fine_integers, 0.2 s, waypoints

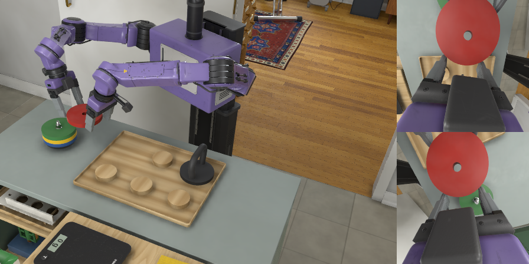R 543 -120 149, -5 33 -94, 99 13 -1, 72. L 524 5 147, 3 -30 -95, -99 -14 1, 73. Base. Camera 1249 1037 1040, -62 -51 -60, -67 74 6
54273,-11954,14916,-18859,-21553,-3103,7190,52403,468,14737,22033,-19095,3331,7299,0,0,0

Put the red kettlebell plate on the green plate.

57160,-17314,15185,-18592,-21514,-3360,6983,55642,-6540,15071,21388,-18566,4526,6888,0,-1,0
